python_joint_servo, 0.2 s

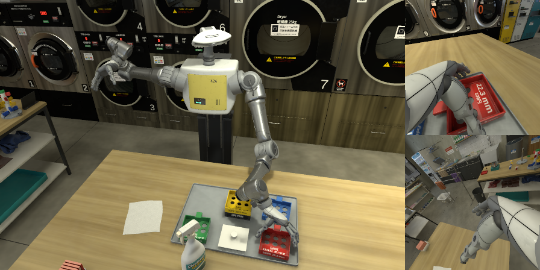R joints -48 68 99 132 -96 94 -67, 298 -522 1273, 79 23 -58, 11 -97 -23, 104, tips 9 -10 133, 25 112 135, 7 113 135, -11 113 131. L joints 34 22 -19 68 -13 -77 115, 783 403 820, 50 -5 -87, -11 -99 -1, 104, tips 7 25 126, 25 -127 126, 7 -128 126, -11 -128 121. Torso joints 736. Base. Camera 1604 310 1876, -82 -19 -55, -20 98 -4
right.servo_j([-0.840, 1.192, 1.733, 2.307, -1.676, 1.643, -1.163])
right.gripper.move(0.104)
right.move_thumb(0.009, -0.010, 0.133)
right.move_index(0.025, 0.112, 0.135)
right.move_middle(0.007, 0.113, 0.135)
right.move_ring(-0.011, 0.113, 0.131)
left.servo_j([0.597, 0.380, -0.326, 1.181, -0.222, -1.348, 2.007])
left.gripper.move(0.104)
left.move_thumb(0.007, 0.025, 0.126)
left.move_index(0.025, -0.127, 0.126)
left.move_middle(0.007, -0.128, 0.126)
left.move_ring(-0.011, -0.128, 0.121)
torso.move(0.736)
base.move(0.000, 0.000, 0.000)

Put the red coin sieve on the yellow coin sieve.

left.servo_j([0.592, 0.373, -0.331, 1.159, -0.231, -1.327, 2.019])
left.gripper.move(0.103)
left.move_thumb(0.007, 0.026, 0.126)
